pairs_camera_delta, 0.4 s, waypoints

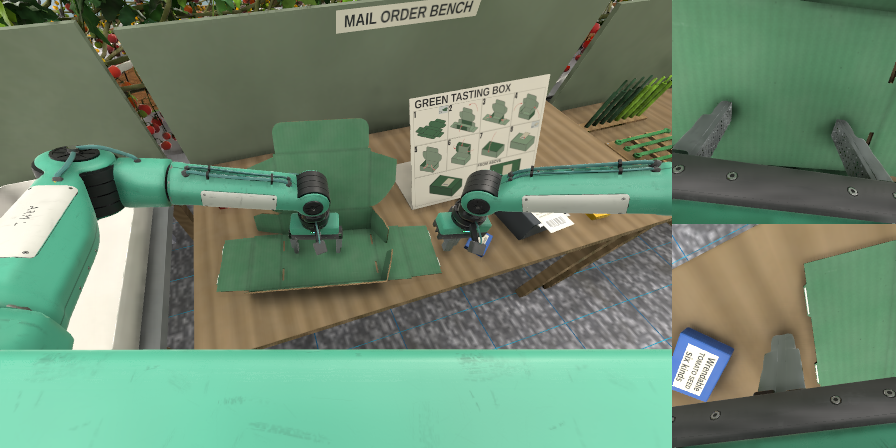R 292 57 713, 0 57 82, -100 6 -4, 0. L -49 63 717, 0 60 80, -100 1 -1, 98. Base. Head 0 55. Camera 640, 0 -57 -82

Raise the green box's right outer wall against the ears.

R: position x=+0 y=+8 z=+12 rotation rx=+0.1 ry=+0.1 rz=-0.1 grip=+1 | L: position x=-1 y=+6 z=+6 rotation rx=-0.6 ry=+0.2 rz=+0.2 grip=+1 | base forward=+0 left=+0 turn_left=+0.0
